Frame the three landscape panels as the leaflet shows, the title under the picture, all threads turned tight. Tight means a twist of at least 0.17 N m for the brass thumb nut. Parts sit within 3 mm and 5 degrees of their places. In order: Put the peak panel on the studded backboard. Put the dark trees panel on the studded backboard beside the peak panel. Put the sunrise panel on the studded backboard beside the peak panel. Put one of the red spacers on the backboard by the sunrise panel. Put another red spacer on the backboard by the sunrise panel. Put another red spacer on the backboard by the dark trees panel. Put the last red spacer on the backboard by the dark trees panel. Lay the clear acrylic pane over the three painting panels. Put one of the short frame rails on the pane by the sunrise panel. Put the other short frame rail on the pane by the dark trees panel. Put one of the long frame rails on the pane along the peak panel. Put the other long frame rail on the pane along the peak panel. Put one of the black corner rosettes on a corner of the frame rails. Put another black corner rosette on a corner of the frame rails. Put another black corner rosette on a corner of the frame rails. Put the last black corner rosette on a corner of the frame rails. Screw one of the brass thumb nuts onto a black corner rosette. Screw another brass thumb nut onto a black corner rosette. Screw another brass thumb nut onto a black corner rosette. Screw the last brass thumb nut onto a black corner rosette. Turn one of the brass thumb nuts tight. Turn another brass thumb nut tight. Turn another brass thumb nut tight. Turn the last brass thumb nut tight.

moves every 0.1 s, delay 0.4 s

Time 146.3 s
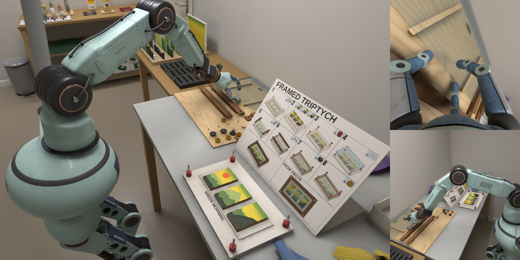C536 R551656548572562530562461432065t500446646i511505647m453527647e468555483

R504501502
Rt500501499
Rt500500499
Rt500499500
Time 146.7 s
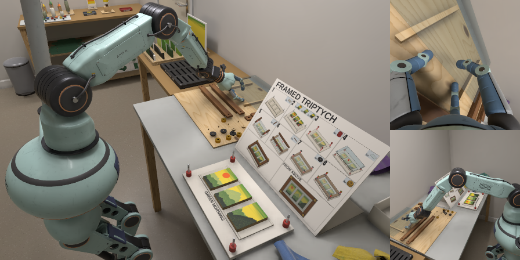C536 R555657550573562531562461431065t500445647i511505647m453527647e470559483

Rt500498501
R500500500500500499500t500500501
R500500500501498497500
R500500500502497494500t500501501
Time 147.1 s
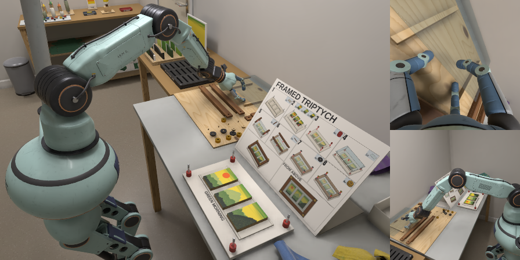C536 R556657550573561531562461432064t500446646i511505647m453528647e470559483

R499500499503498492500
R499499499504499491500
R499499500504500491500t500501500
R499499500504500492500t500501499
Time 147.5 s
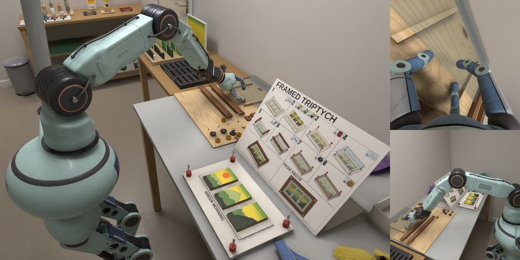C536 R556657550574559533562460432065t500446647i511505647m453527647e470559483

R499499500504500491500t500499499
R498499500504500491500t500499499
R498499499504500492500t500499499
R499499499504500493500
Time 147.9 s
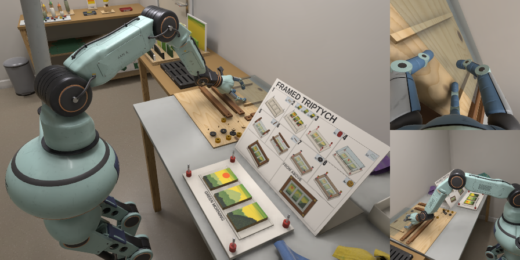C536 R556657550580547537557456431065t500446647i511505647m453527647e470561484

R500500499502500495500
Rt500501501
R500500500501500499500
hold
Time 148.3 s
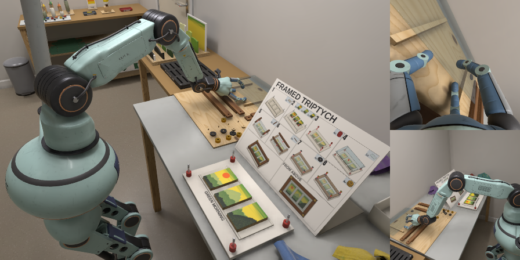C536 R556656550585534539552453428065t500445646i511505647m453527647e470564485

hold
Rt500501500
R501499500
R506499503501500496500t500502500
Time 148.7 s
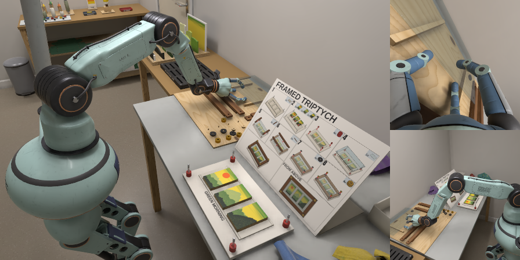C536 R555656550586531540550453427065t500445647i511505647m453527647e470566486

R512499506503500493500
R515500507503500495500
R516500507502500497500t500500499
R515500507501500497500t500499499
R513500506t500498500
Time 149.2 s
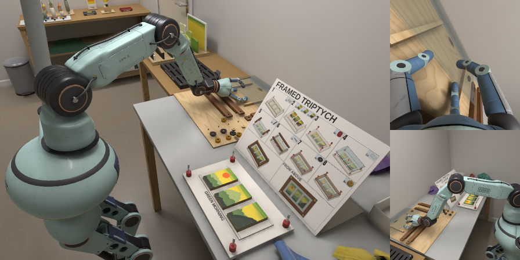C536 R557655551588527540548452427064t500446647i511505647m453527647e471567486

R508501503t500498500
Rt500498501
R500500500t500499501
Rt500501501
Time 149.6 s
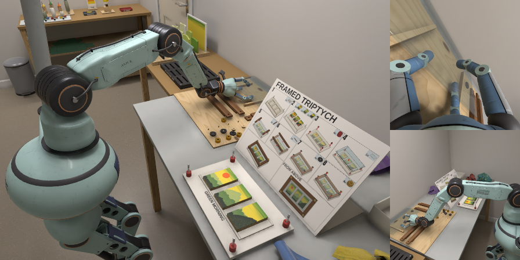C536 R564655554589521541546451426065t500446646i511505647m453527647e472575486

Ri492496496
Rt500501500i487493492
Rt500502500i487493492
Rt500502499i488493491
Rt500503498i488493490
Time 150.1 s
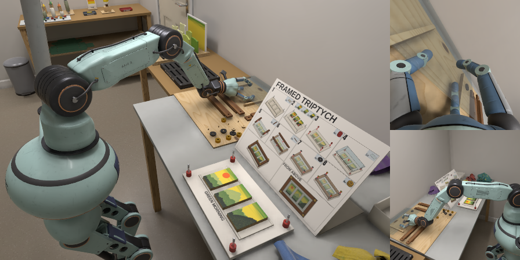C536 R565655554589521541546451426066t500444647i510505647m453527647e473576486

Rt500503498i490495491
Rt500502499i493496492
Rt500500501i494497492
Rt500498502i492495490
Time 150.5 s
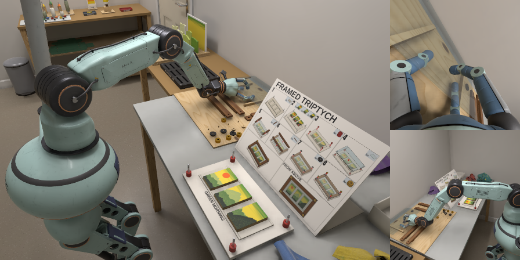C536 R565655554589521541546451426061t500446647i495497637m453527647e473576486

Rt500497503i490495489
Ri490495488
hold
R500500500t500503500
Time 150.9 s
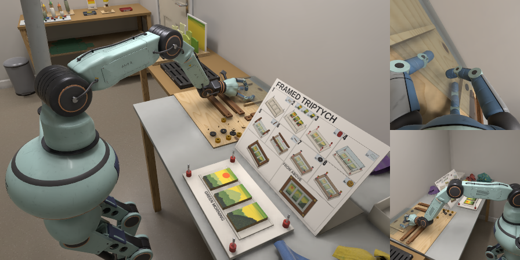C536 R565655554589521541546451426064t500446646i490494631m452527647e473577486

R500499500
R497491498501500499500
R493483497502500497500
R490478496502500496500
R488477495503501495500
R487476494503501494500t500503498
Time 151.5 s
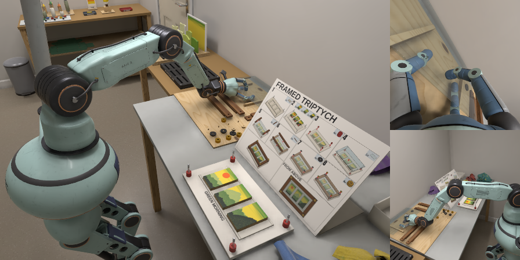C536 R565655554589521541546451426067t500444648i488494630m452527647e473576486

R486477494503500494500t500504497
R487480494503500495500t500503497
R490484495502500495500t500506497
R494490497t500509499i494496492m505503500
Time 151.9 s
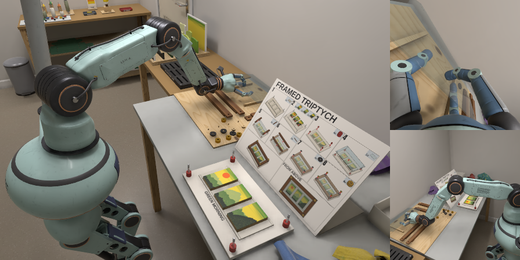C536 R561646552590514541543451424070t500444648i487493629m448525646e471569486

Rt500512500
R500499500
hold
hold
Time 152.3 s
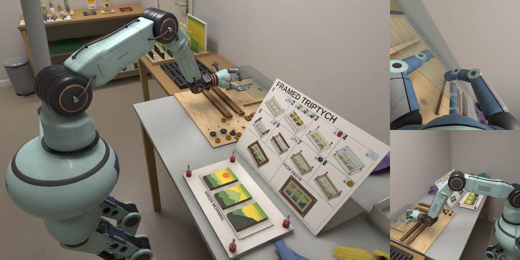C536 R556638550591506542539450422070t500444644i486494628m448525646e469562485

hold
B497499500
B488495500
R499499499501500499500 B475490500
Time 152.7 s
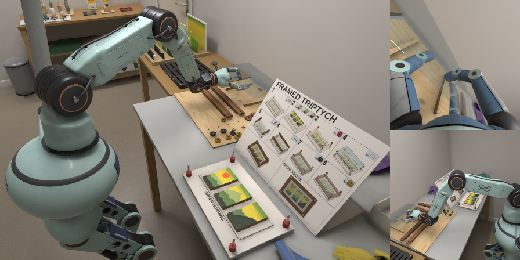C536 R555637550591506542539450422068t500448645i486495628m446526646e469561485

B463485500
B454482500
B447479500
B444478499
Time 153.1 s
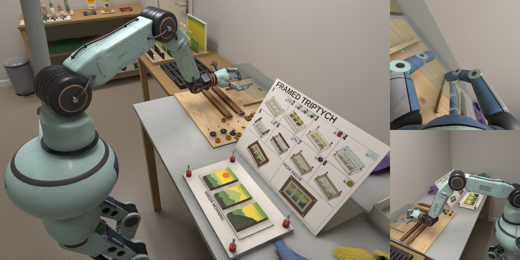C536 R555637549591506542539450422068t500449645i486495628m446526646e468562484

B445478499
B448479500
B454481500
B464486500
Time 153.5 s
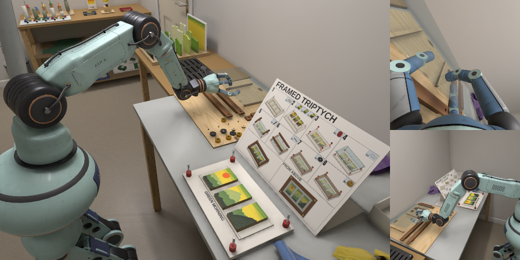C536 R540637533591505542538450422068t500449645i486495628m446526646e453562469

B475490500
B489495500
hold
hold
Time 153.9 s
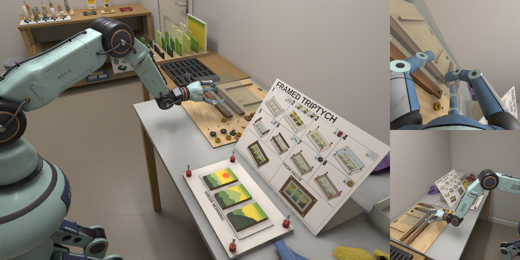C536 R523636514591505541538451422068t500449645i486495628m446526646e437562451

hold
hold
hold
hold
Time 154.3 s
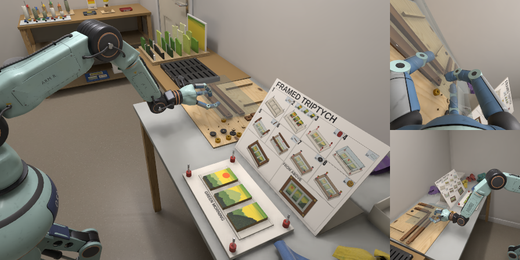C536 R518636509591505541538451422068t500449645i486495628m446526646e432562445

hold
hold
R484496492
R467493485
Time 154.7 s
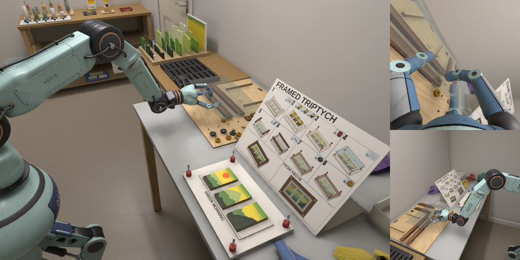C536 R518637510591505541538451422068t500449645i486495628m446526646e432562445

R459490481500500499500
R459491479499501499500
R460491476499501499500
R461491473
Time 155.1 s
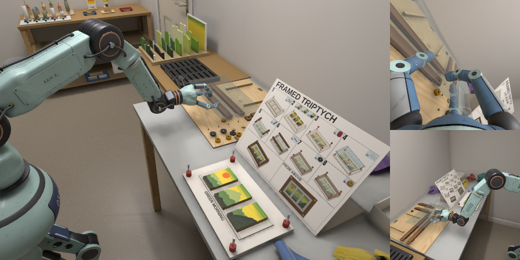C536 R516637508591505541538451422068t500449645i486495628m446526646e431560445

R466491467
R472491462499501498500
R481493459
R489495455
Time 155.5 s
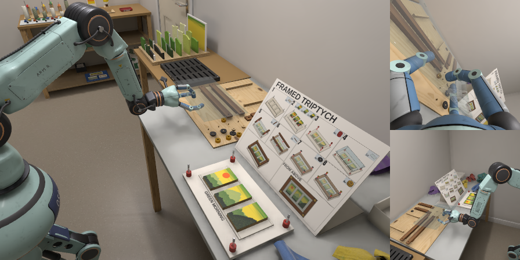C536 R498633499591505541538449423068t500449645i486495628m446526646e425549445

R497497453
R503498452499500499500
R507498452
R510499453500501498500
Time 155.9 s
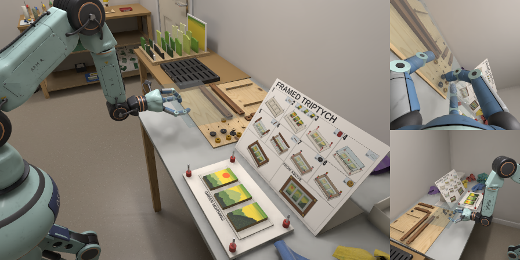C536 R486630483591505541537448423068t500449645i486495628m446526646e423542442

R512500453
R513501453499501499500
R514501454
R516501454
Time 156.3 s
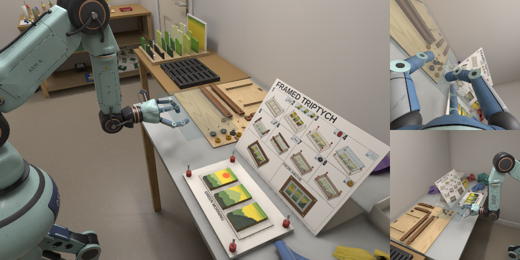C536 R486629462591505541537447424068t500449645i486495628m446526646e430539432

R516502456499501499500
R517502455
R517503456
R518504454500500499500
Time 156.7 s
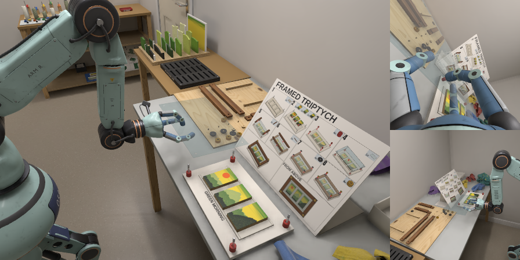C536 R492629441592504540536446424068t500449645i486495628m446526646e440540418

R518504455499500499500
R518504455499501499500
R518505456499501499500
R518508457
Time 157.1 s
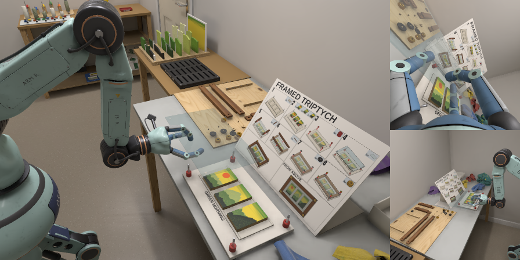C536 R499630422592504539535445424068t500449645i486495628m446526646e448541401

R517509458
R516511460499501499500
R512512470
R508513482
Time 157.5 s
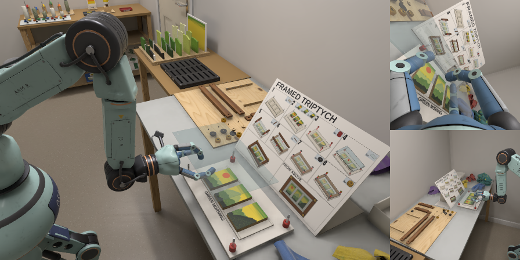C536 R507632402592504539534443425068t500449645i486495628m446526646e452544382

R504508492500500500500
R501503498
R500500500
hold
